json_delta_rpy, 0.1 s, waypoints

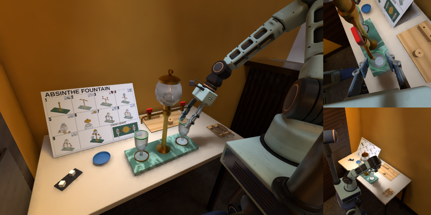R 377 150 158, 0 49 -87, 100 0 0, 58. Base. Camera -164 459 535, 84 -28 -46, -29 -96 6

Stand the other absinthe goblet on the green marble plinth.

{"arm": {"position": {"x": -0.4, "y": -0.8, "z": -1.4}, "rotation": {"roll": -0.1, "pitch": 0.0, "yaw": 0.0}, "grip": 0.35}, "base": {"forward": -0.2, "left": 0.3, "turn_left": 0.0}}
